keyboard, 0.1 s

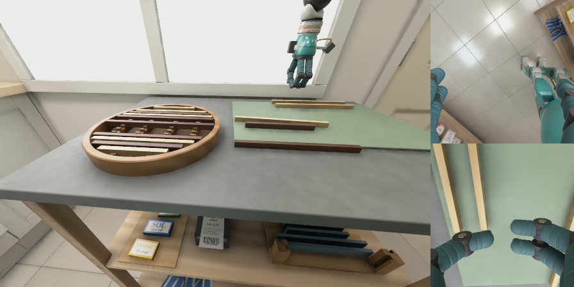R 272 105 530, -1 100 0, -8 0 -100, 17, tips 0 -18 129, 12 17 131, -12 16 131. L -433 -116 -230, 1 100 0, 69 -1 72, 126, tips 0 75 145, 12 -74 147, -12 -74 147. Base. Head -46 33. Camera 197, 0 54 84, 100 0 0

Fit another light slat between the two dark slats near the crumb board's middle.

R> d25 f6 w6 x1
